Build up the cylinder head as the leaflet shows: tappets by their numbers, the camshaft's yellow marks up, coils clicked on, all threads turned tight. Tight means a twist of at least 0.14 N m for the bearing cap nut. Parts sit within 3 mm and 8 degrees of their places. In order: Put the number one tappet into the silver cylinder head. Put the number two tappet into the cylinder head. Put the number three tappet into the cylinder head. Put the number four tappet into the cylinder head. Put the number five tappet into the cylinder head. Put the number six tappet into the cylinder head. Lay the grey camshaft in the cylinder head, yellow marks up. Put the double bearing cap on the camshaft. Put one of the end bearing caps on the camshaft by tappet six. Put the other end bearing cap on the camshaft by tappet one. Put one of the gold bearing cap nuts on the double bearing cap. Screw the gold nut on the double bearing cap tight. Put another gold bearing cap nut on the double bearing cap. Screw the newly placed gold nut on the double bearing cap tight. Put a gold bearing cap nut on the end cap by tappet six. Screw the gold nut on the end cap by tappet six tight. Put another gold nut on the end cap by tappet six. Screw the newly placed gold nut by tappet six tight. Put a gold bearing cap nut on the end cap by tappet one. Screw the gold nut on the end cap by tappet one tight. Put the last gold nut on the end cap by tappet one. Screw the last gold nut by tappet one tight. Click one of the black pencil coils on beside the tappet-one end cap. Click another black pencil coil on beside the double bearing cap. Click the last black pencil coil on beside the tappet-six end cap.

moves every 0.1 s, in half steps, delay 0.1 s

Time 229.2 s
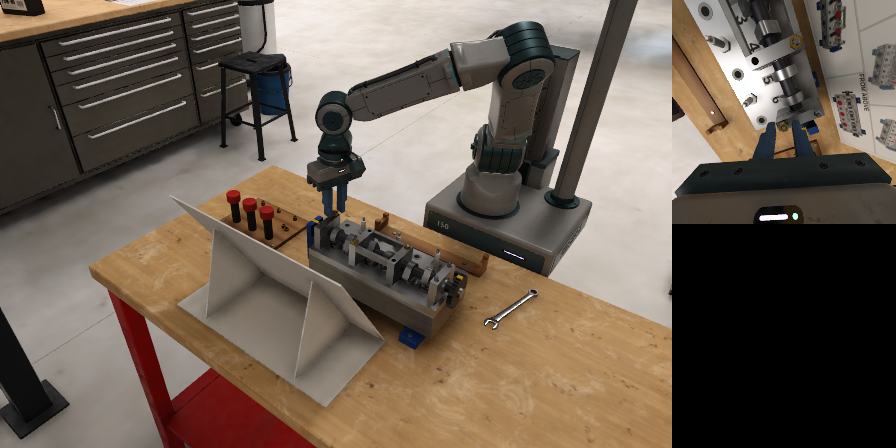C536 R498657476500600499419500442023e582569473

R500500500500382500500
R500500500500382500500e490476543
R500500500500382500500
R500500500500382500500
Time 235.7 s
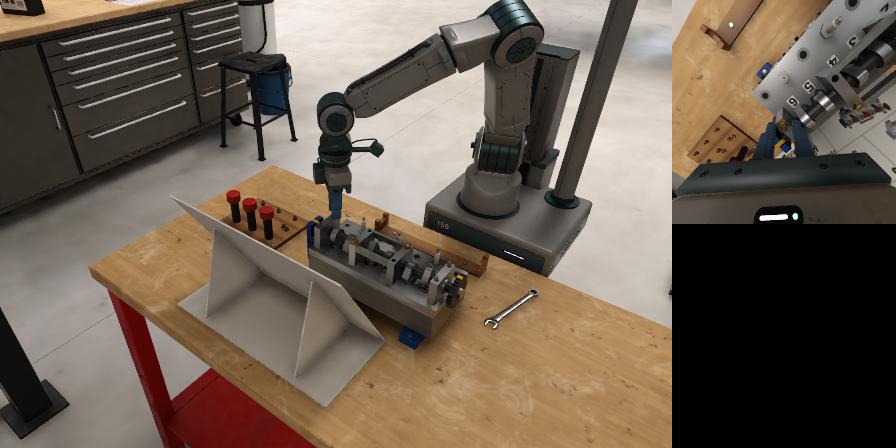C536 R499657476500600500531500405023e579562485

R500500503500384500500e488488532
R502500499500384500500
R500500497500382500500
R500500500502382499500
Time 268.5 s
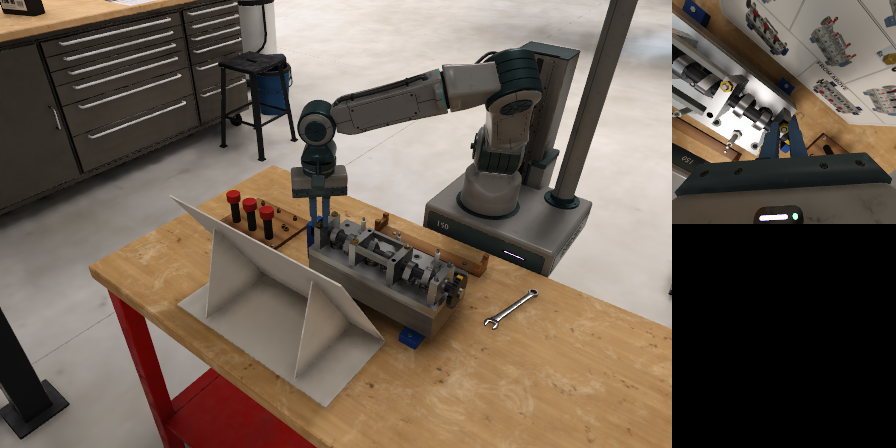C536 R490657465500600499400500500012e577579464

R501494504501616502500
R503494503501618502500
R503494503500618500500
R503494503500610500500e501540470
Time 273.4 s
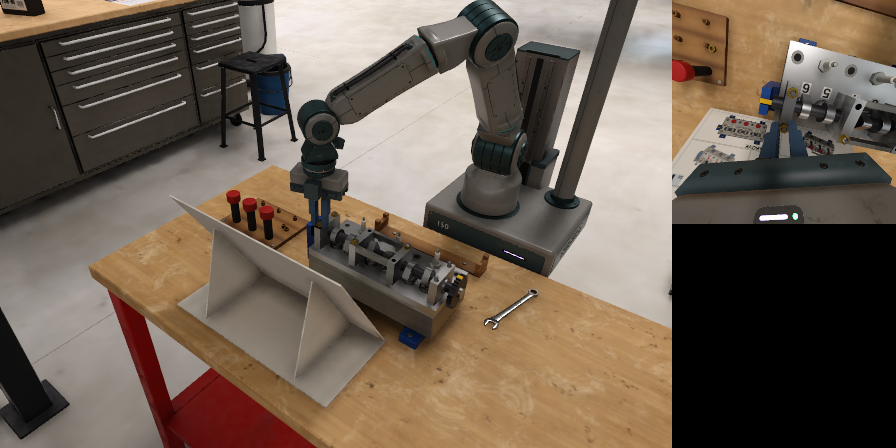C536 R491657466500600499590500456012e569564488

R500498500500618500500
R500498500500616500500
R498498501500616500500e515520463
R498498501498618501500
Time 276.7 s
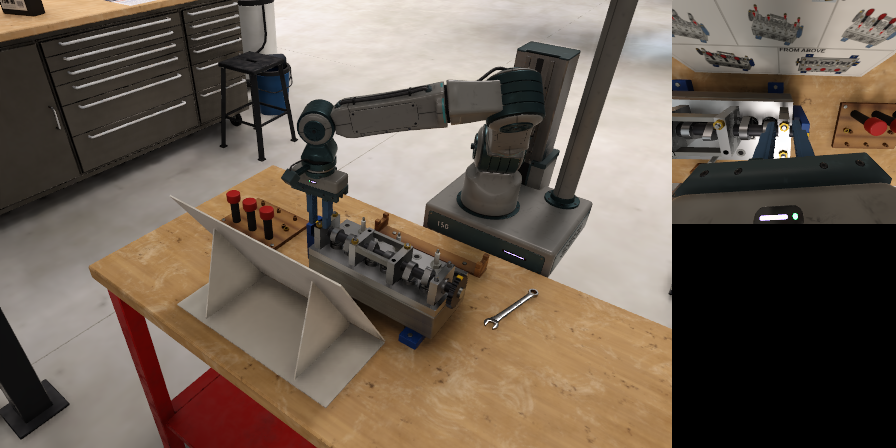C536 R491657466500600500409500542023e578584459

R501500502500382500500
R500500500500382500500
R500500500500382500500e492468539
R500500500502382499500
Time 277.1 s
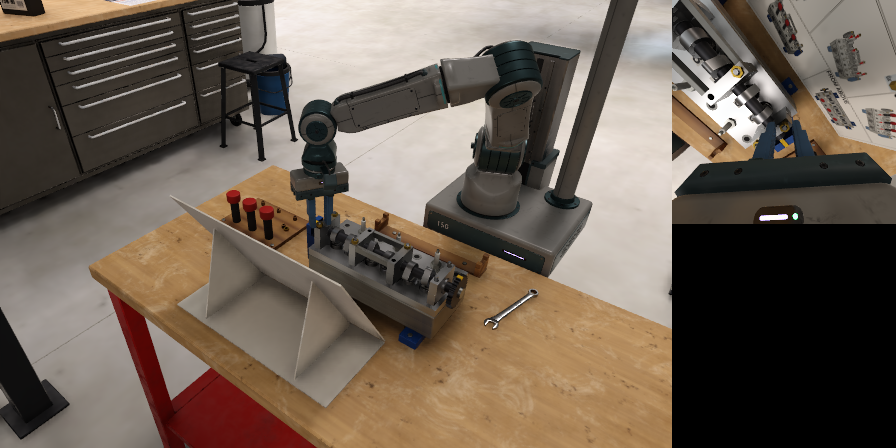C536 R491657466500600500406500466023e576576467

R500500500502382499500
R498498501500384500500
R500500503500384500500e489478536
R502500499502382499500
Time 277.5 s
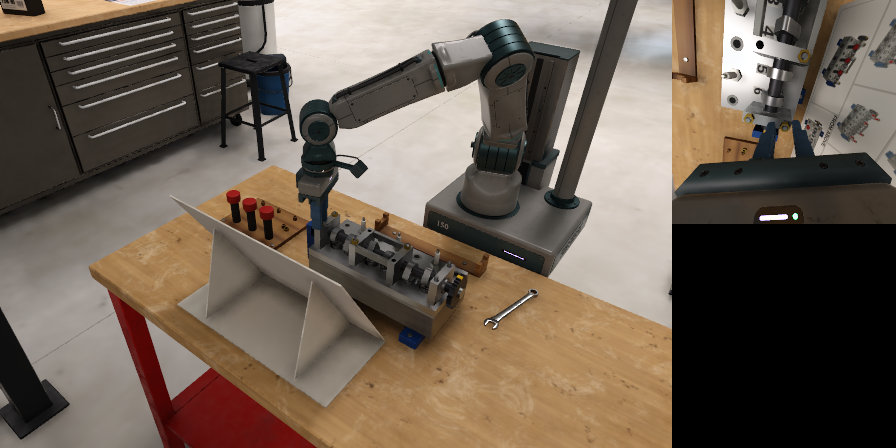C536 R490657466500600500478499402023e574570476

R502500499502382499500
R498500501500382500500
R498500501500382500500e488486529
R500500500502382499500
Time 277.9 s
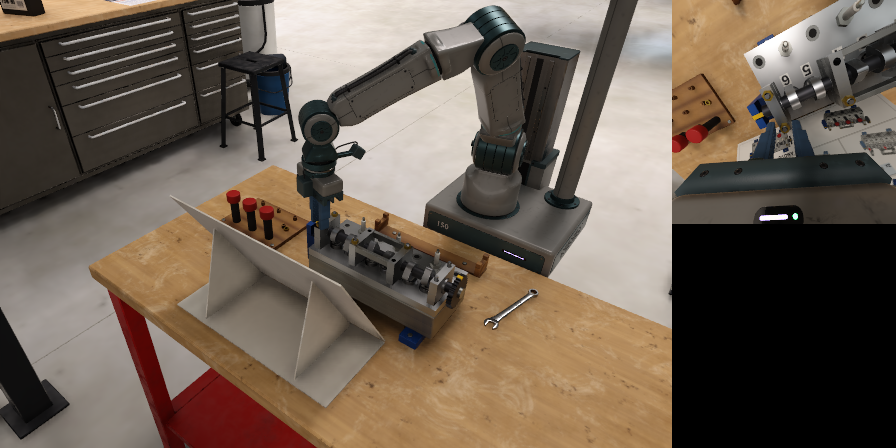C536 R491657466500600500562500422023e571566484

R502500499502382499500
R500500500499384498500
R500500500499384498500
R500500500500382500500e492494521
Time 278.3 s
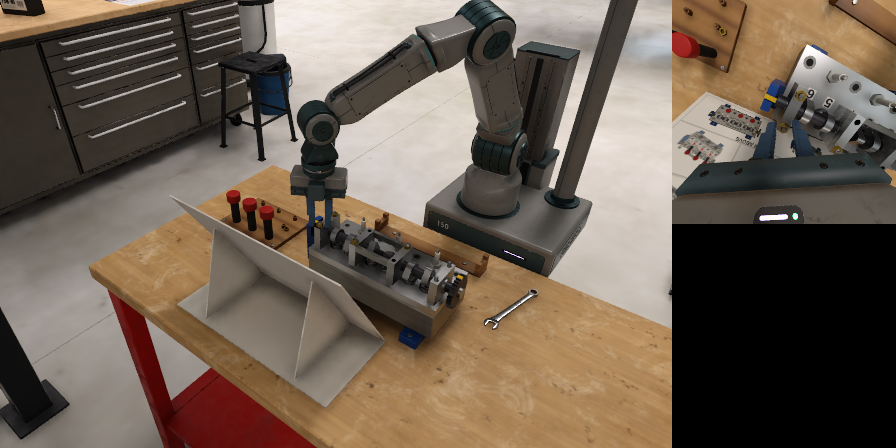C536 R491657466500600500599500488023e568563490

R500500500500390500477
R500500500500432500500
R501500502500476500500
hold
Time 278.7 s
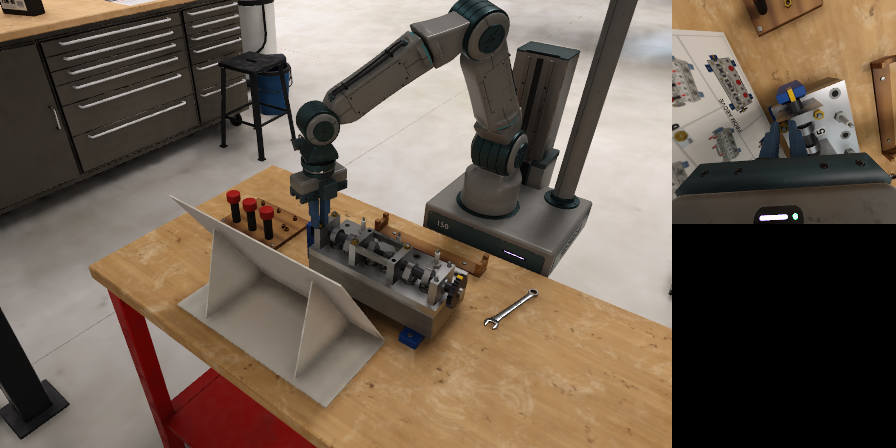C536 R490657466500600500581500559012e566562494

hold
hold
R501500502500532500500
R501500502500566500500
R501500502500592500500
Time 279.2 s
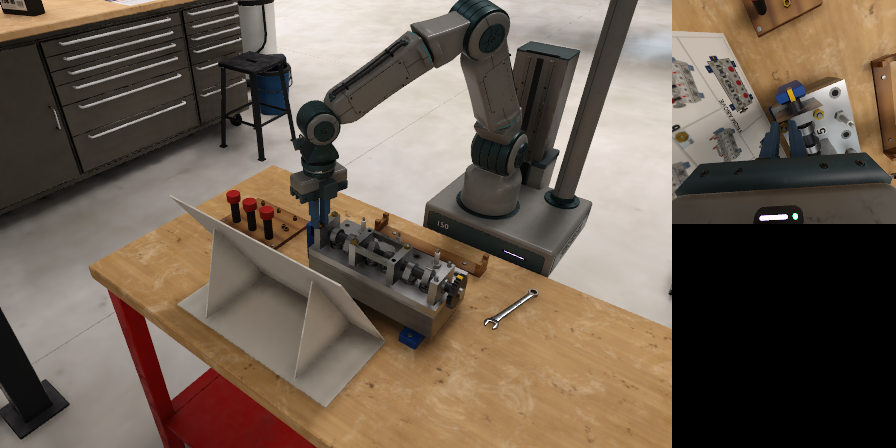C536 R490657466499600499586501551012e566562494

R501500502500610500500
R501500502500618500500e513510470
R501498502500618500500
R501498502500618500500
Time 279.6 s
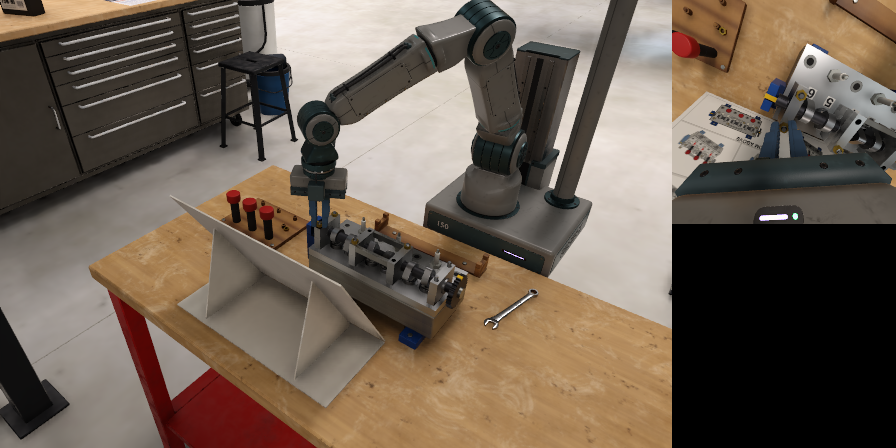C536 R491657466500600499597500477012e568564489

R501498502500618500500
R501498502500618500500e514516464
R501498502500618500500
R501498502500618500500
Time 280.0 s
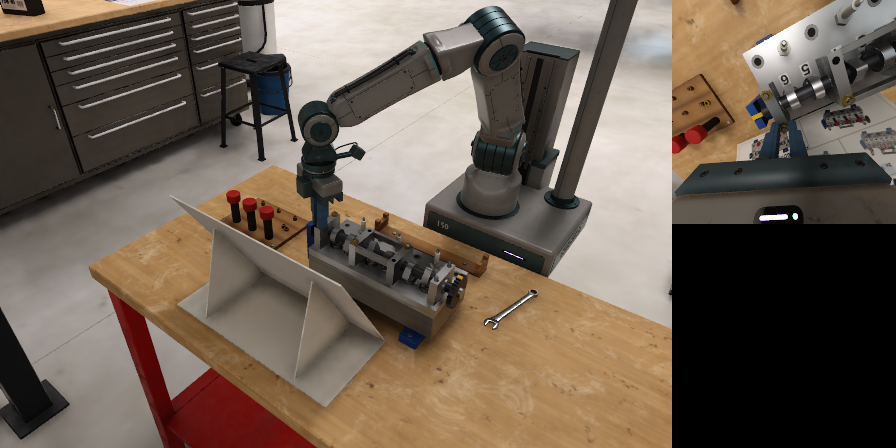C536 R491657466500600500543500410012e571566483

R500498503500618500500e514520461
R500496503500618500500
R500496503501618502500
R501496502501618502500e516528457
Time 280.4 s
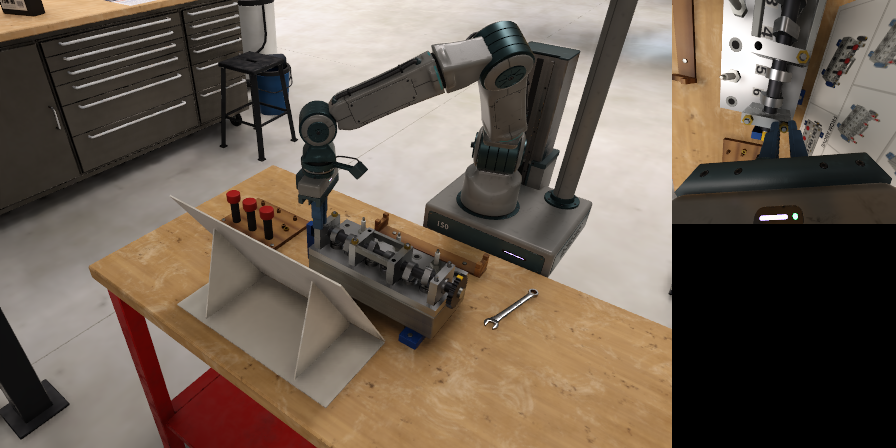C536 R491657466500600499457500410012e574571475

R501496502498618501500
R501496502498616501500
R501496502500616500500e511538458
R501496502501618502500
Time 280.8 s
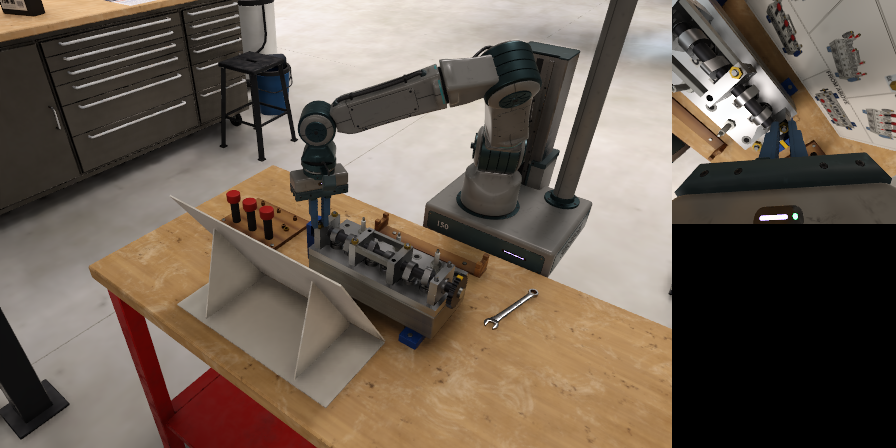C536 R491657466500600499406500466012e576577466

R501494502501618502500
R501494502500618500500
R501494502498618501500e504542465
R501494502498618501500
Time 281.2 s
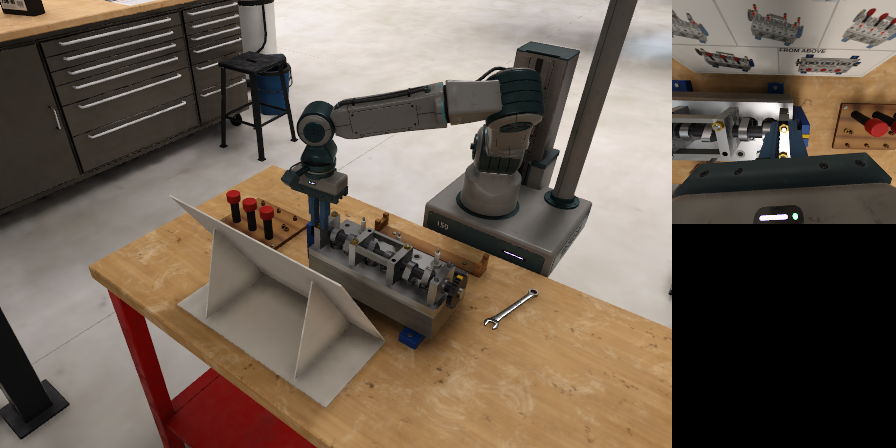C536 R490658466500600500421500561012e578585458

R501494502500612500500
R501494502500582500500
R503494500501550502511e501520486
R503494500500524500500
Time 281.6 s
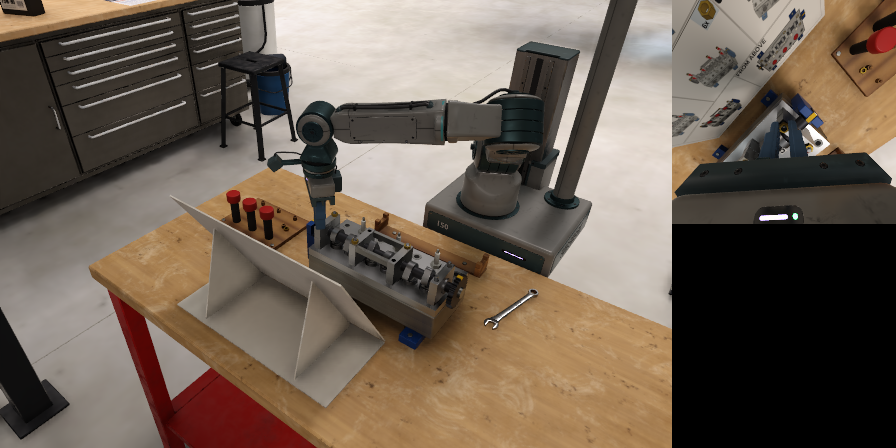C536 R490658466500600499486501599012e578593452

hold
hold
hold
hold
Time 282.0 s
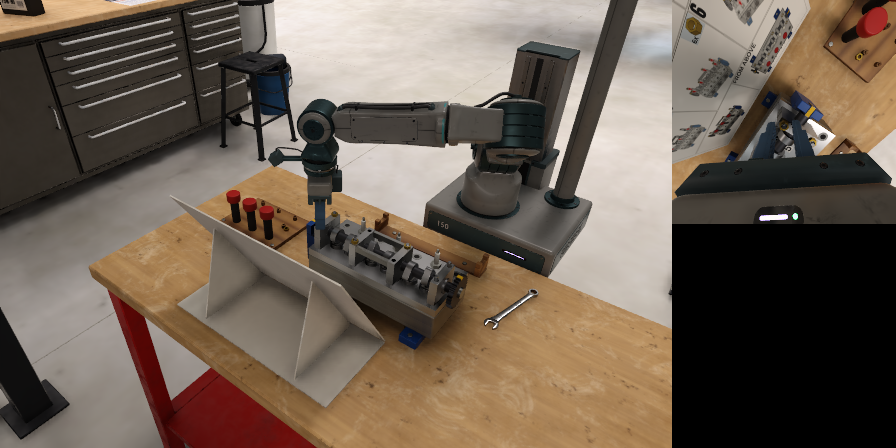C536 R491657466500600499497501600023e578594451

hold
R498500501500470500500
R500500500501438502500
R500500503501412502500e502472517
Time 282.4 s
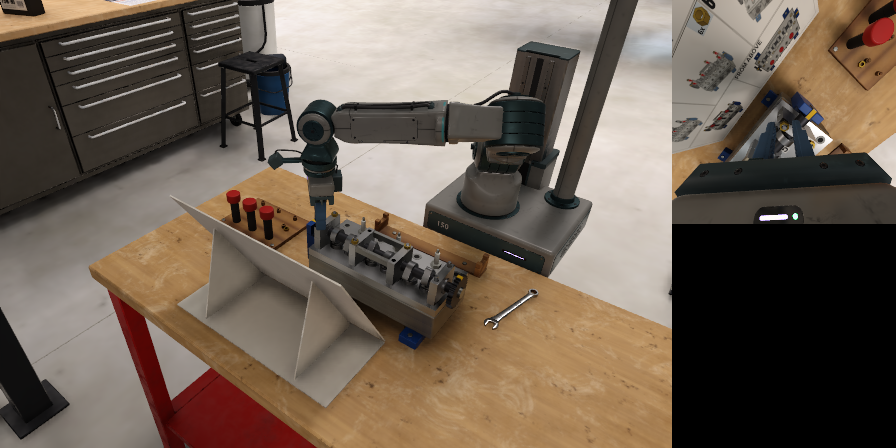C536 R491657466500600499481501598023e578593452

R500500500502394499500
R498500501502386499500
R498500501500384500500e498460534
R500498500500384500500
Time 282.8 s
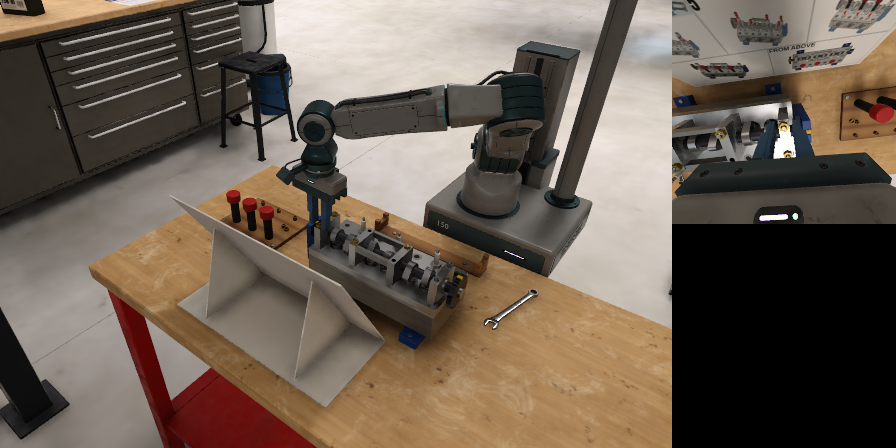C536 R490657466500600500417500556023e578586457

R500500500502384499500
R500500500502384499500e493464538
R500500500500384500500
R500500500500384500500e492468536
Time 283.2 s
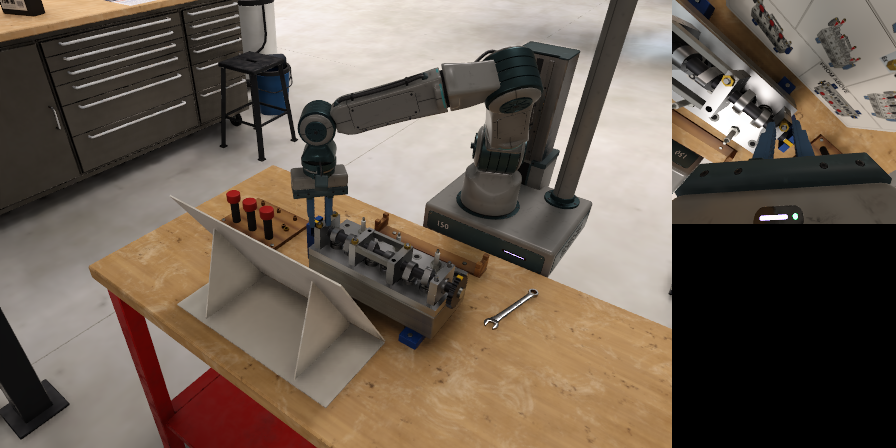C536 R491657466500600500404500472023e577578465

R501498502500384500500
R500500500502384499500
R500500500502384499500
R500500500500384500500e488480535
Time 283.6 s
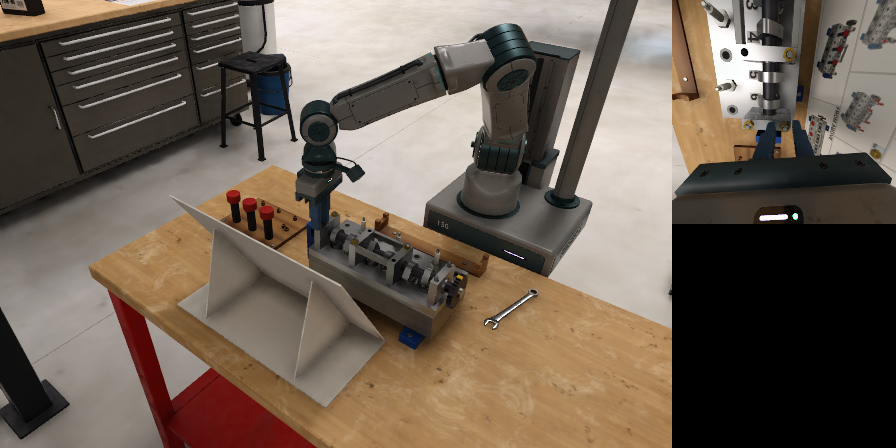C536 R491657466500600500451500413023e574571474

R500500500500384500500
R501500502502384499500
R498500501502384499500
R500500500500384500500e487488530
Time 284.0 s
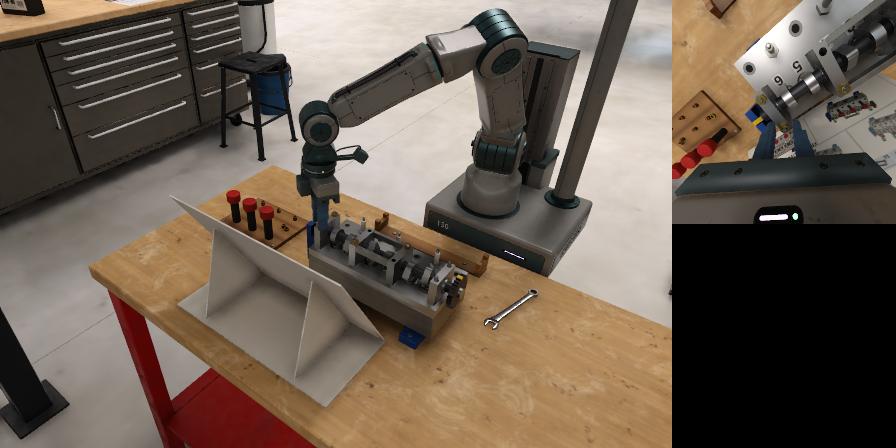C536 R491657466500600500536500407023e571566482

R500500500500392500477
R500500500500434500500
R500500500500478500500
R500500500500496500500
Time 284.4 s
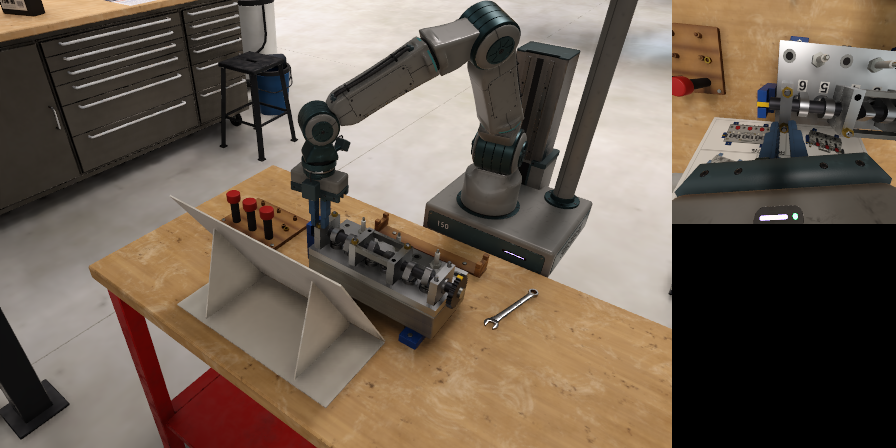C536 R491657466500600500589500455012e569564487

hold
hold
R500500500500530500500
R500500500500562500500
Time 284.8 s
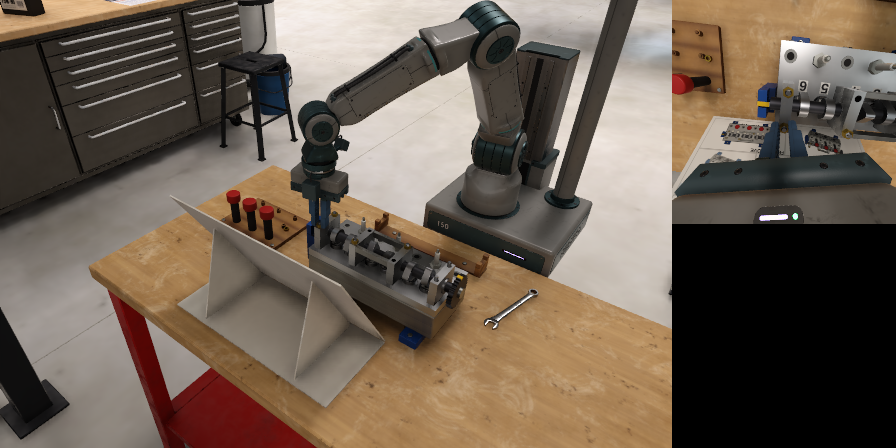C536 R491657466500600500588500453012e569564488

R500500500500586500500
R500500500500604500500e514514467
R498500501500612500500
R498498501500612500500
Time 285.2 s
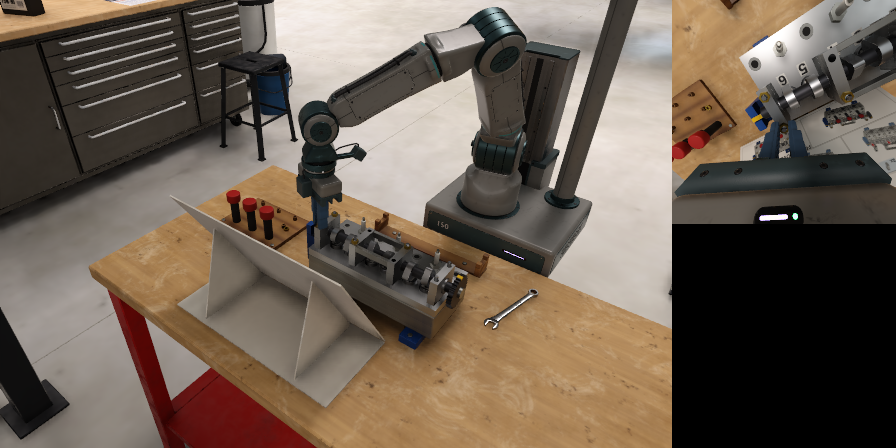C536 R491657466500600500548500412012e571566483

R498498501501614502500e515520463
R498498501501614502500
R498498501501614502500
R500498503501614502500e514526458
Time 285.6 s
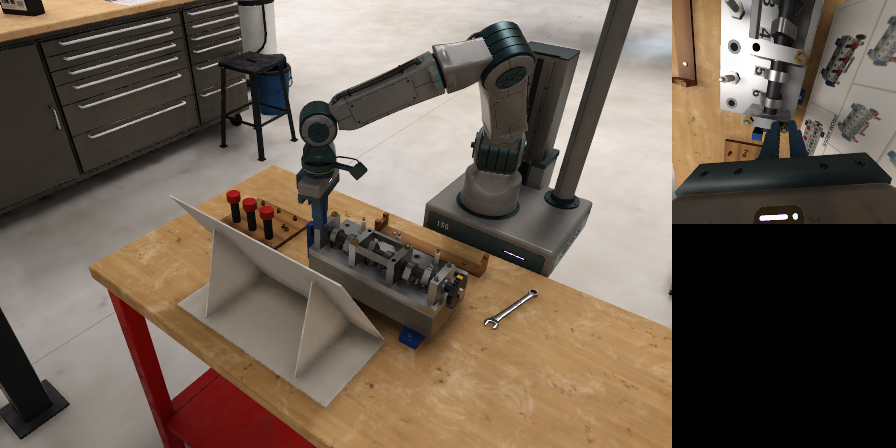C536 R491657465500600500455500411012e574570475

R500498503500612503500
R500498503500612503500
R500496503500614500500e510536460
R500496503500614500500
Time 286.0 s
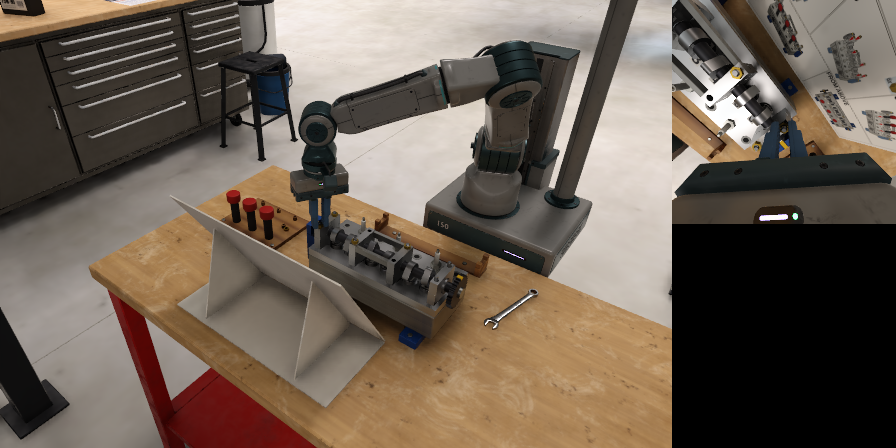C536 R491658465500600499403500475012e576576467

R501496504500614500500
R501496504500608500500e507538465
R503496503500582500500
R501496502501552502500
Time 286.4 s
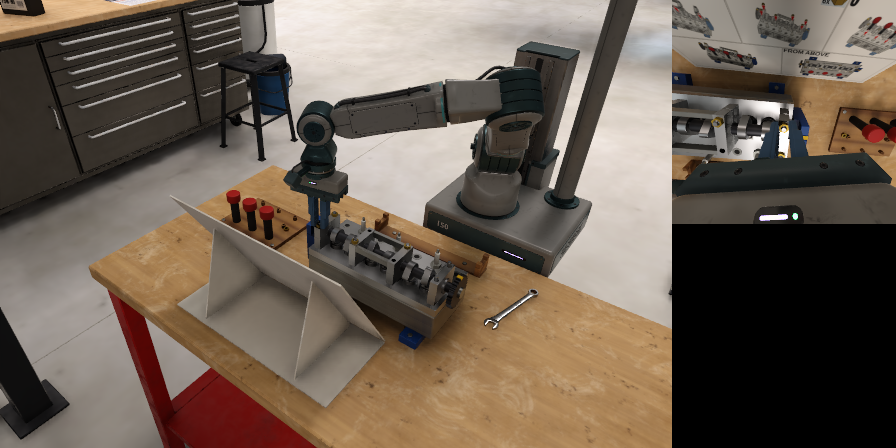C536 R490658466500600499415501552014e578584459

R501496502501524502500
R501496502500508500500
hold
hold
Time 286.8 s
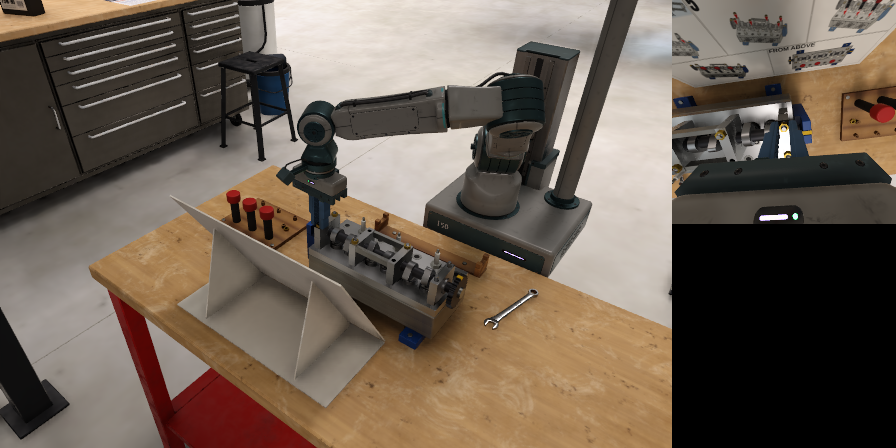C536 R490658466500600500424500565014e578586457

R501496502500502500510
hold
hold
hold
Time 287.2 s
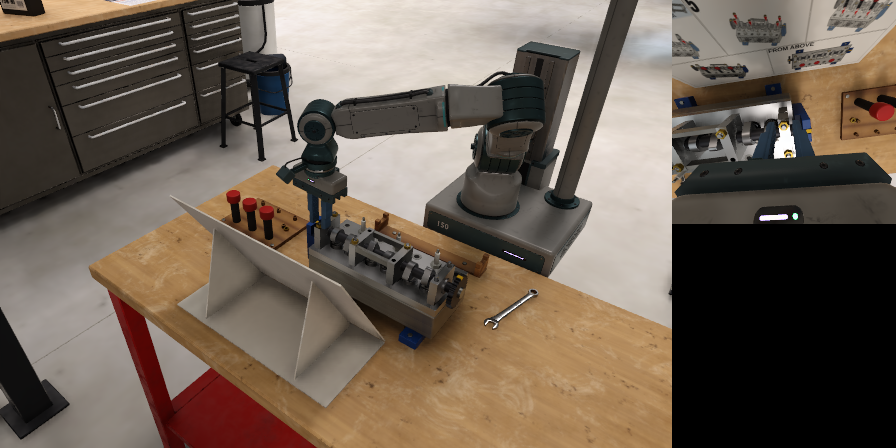C536 R491657466500600500425500566024e578586457

hold
hold
R497474505500494500500
R492450515500484500500
R479458543501464502500
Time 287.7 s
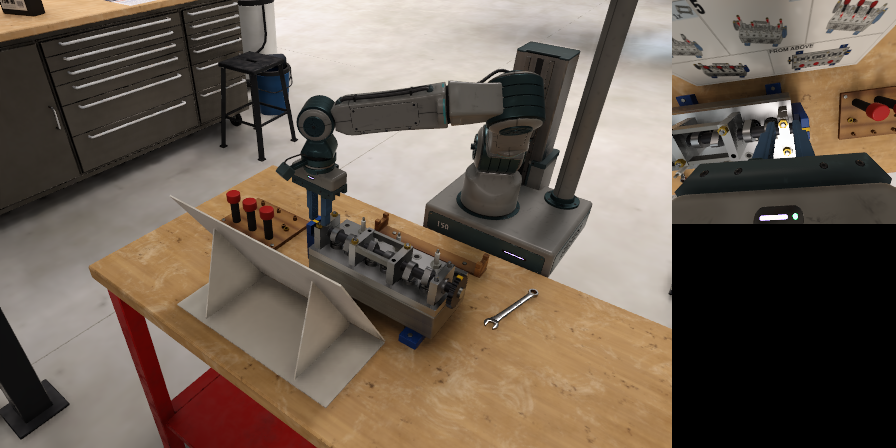C536 R490655466500600500423500564024e578585458

R464484566500442503503
R457512578500430503500e453476541
R456528581500428503500e449484539
R458536579501428502500e446488542
